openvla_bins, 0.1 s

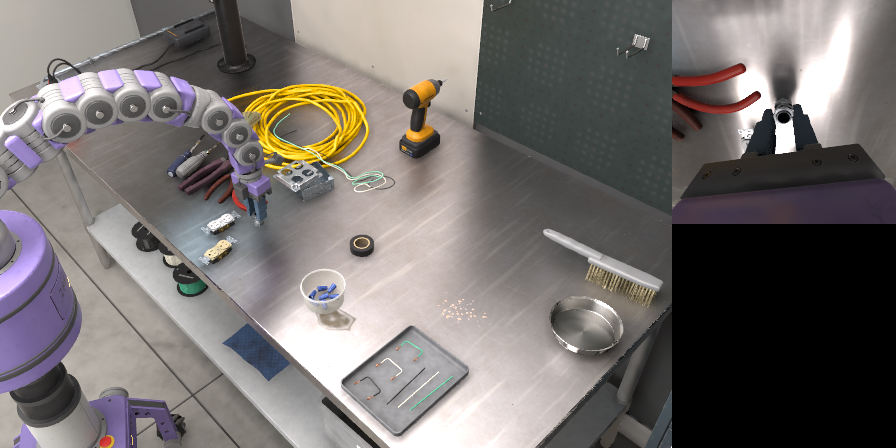R -209 -31 1759, 7 74 67, 75 41 -53, 25. Base. Camera 1178, -7 -74 -67

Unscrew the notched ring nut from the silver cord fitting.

128 130 130 128 128 128 1 128 128 128
